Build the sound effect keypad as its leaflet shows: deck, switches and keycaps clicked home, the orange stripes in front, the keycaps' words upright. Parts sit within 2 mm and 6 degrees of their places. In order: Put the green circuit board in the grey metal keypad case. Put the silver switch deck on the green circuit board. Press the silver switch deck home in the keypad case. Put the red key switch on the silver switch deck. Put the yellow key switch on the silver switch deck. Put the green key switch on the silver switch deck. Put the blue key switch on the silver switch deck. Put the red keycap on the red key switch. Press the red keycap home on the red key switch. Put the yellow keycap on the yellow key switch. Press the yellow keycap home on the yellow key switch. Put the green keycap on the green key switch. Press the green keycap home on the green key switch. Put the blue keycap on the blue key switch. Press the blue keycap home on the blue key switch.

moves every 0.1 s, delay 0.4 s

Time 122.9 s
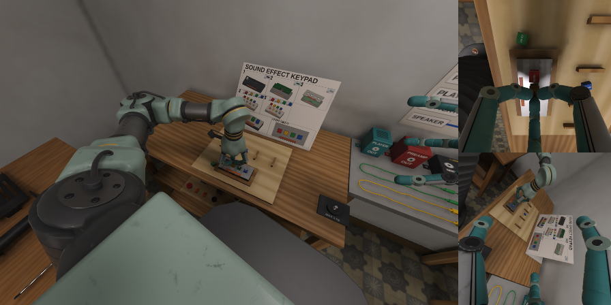C550 R586553304434549557541461582142t500418647i571541647m429541647e632566214 L500625345500600500495500600006t500512633i510494633m491495633e430569349

L499502499t500497497i495502496m505503496
L499505498t500496497i495503496
L499509498
L500511499t500496498i495502497
L499514499t500489492i485508488m515509488
L499517499t500482485i476513477m523514476
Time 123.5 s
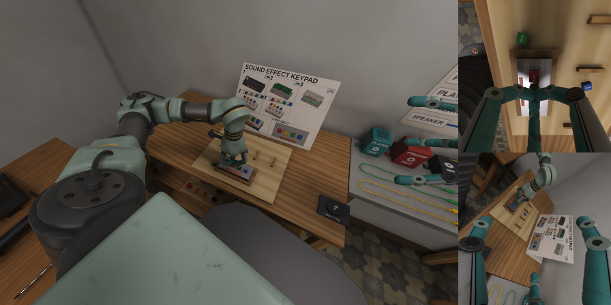C550 R586553304434549557541461582142t500418647i571541647m429541647e632566214 L500625345500600500495500600000t500508633i507496633m494496634e430569349

L499517499t500478480i472515469m527517468
Lt500479483i473514472m526516471
Lm526516472
hold
hold
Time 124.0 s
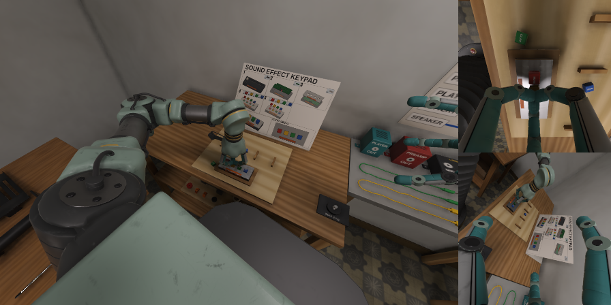C550 R587553304434549557541460582142t500418647i571541647m429541647e632566215 L500627345501600501495499600000t500506631i506497631m495496631e430570350

L498508499
L498501499t500480483i474514473
L498494499t500487489i480510482m519512481
L498488499500502500500t500497496i492504494m507505494
L493485500500507500500t500513502i509494501m489495501
L487486501500514500500t500516502i512492501m486493501
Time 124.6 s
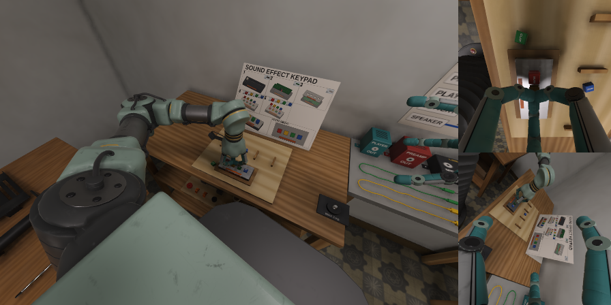C550 R590558304435549558543460581142t500418647i571541647m429541647e633570214 L504631346500600500496500600000t500505631i506497631m495496631e434574352

L475494504500528500500t500513502
L465502507501541500500t500506500
L458509509501549501500
L457513509501550501500t500500499
L466515507500540501500
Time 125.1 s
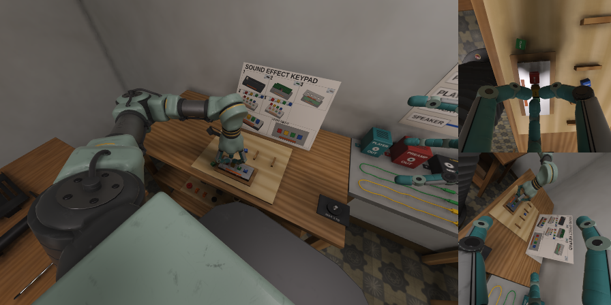C550 R586553304434549557541460582142t500418647i571541647m429541647e632565214 L497622345500600500506500600018t500519633i514492632m486492632e428567349

L476514505500528500500
L488509502500515500500
hold
hold
L500499499
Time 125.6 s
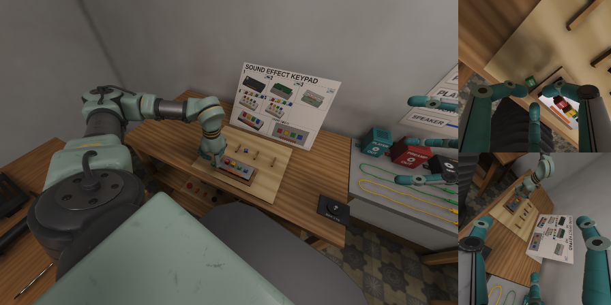C550 R587553304434549557541460582142t500418647i571541647m429541647e632566214 L480627349500600500568500573027t500522632i518490632m482489633e412561343

hold
L500500499500499500500
L500503498500497500500
L501507498500496500500
L501510498
L500511499
L500509499
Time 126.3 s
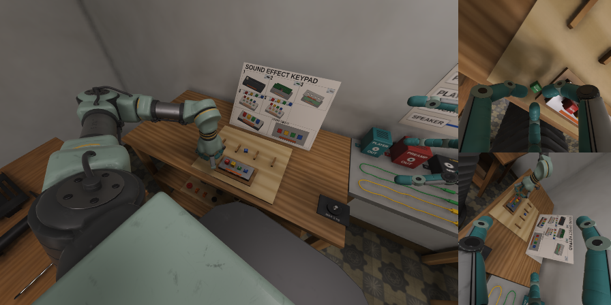C550 R587553304434549557541461582142t500418647i571541647m429541647e632566214 L478629349500600500574500567027t500522632i518490632m482489633e409561342

L500506499
hold
hold
hold
Lt500495500i496502500m503502501
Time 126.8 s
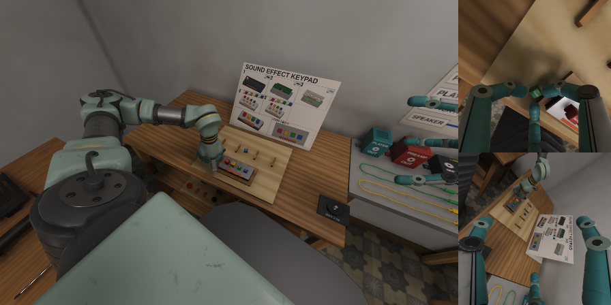C550 R587553304434549557541461582142t500418647i571541647m429541647e632566214 L479634349500600500572500570027t500522632i518490632m482489633e410563342

hold
Lt500495500i496502500m503502501
Lt500496500i496502500m504502500
Lt500497500i496502500m504502500
Lt500501500i500501500m504502500
Lt500500499i498501498m501501499
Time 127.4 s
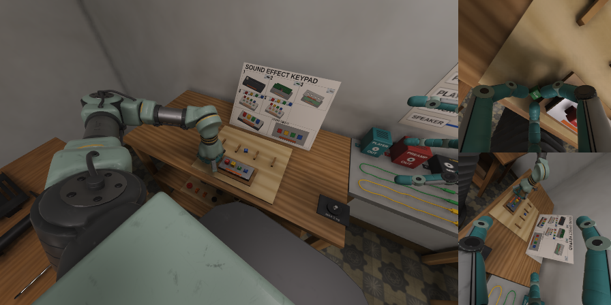C550 R587553304434549557541461582142t500418647i571541647m429541647e632566214 L479635349500600500572500570021t500518632i516491633m484491632e410563342

Lt500497498i495503497m504502497
Li493503496m504503496
Lt500496498
L499498499m505503497
L499495499i494503497
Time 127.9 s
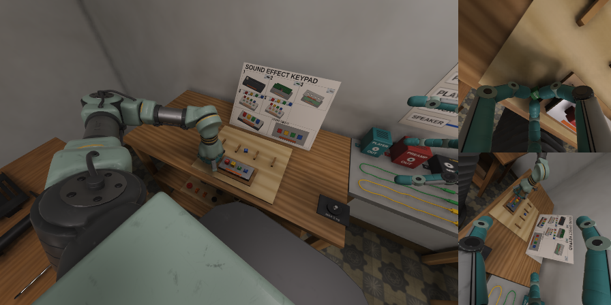C550 R587553304434549557541461582142t500418647i571541647m429541647e632566214 L479635349500600500572500570016t500516632i514492633m487492633e410563342

L500491499
L500486499
L504481498500498500500
L510475496500496500500
L523472492500492500500
L538472488500487500500
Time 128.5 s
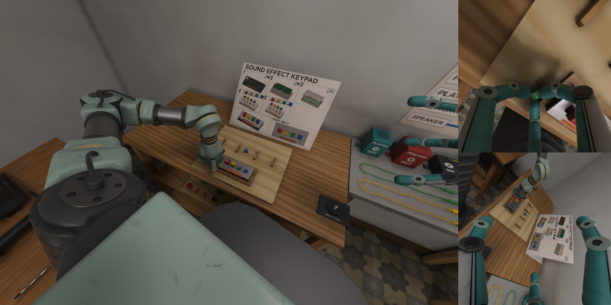C550 R587553304434549557541461582142t500418647i571541647m429541647e632566214 L479634349500600500572500570016t500516632i513492633m486492632e410563342

L550479484500483500500
L556487482500482500500
L550499483500484500500
L537510487500488499500
L521513492500492499500
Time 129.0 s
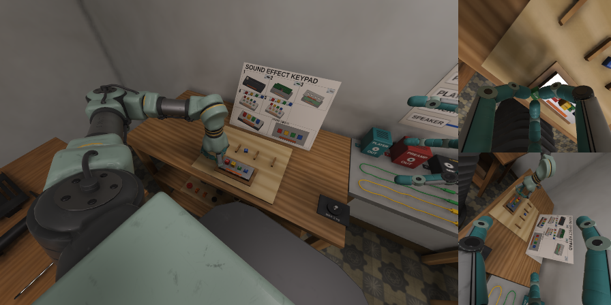C550 R587553304434549557541460582142t500418647i571541647m429541647e632566214 L486623347500600500565500576016t500516632i513492633m486492632e416561345

L508509496
hold
hold
hold
L499500499
